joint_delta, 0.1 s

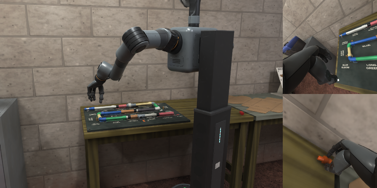R joints 23 85 -90 73 119 26 5, 378 -701 20, 24 -7 -97, 85 -47 24, 10, tips 18 29 123, 25 67 125, 6 44 74, -13 40 66. L joints -60 82 18 128 31 -31 57, 384 457 184, 0 1 -100, -99 -14 0, 56, tips 16 -11 123, 27 -83 124, 6 -83 124, -13 -40 67. Torso joints 782. Base. Camera -834 1157 543, 74 -64 -23, -65 -76 0

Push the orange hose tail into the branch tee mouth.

R498495500494497500503510t498491501i501503500m500500500r500500501 L500500501502500498501501t500500500i500500500m500500500r500500500 B500500500
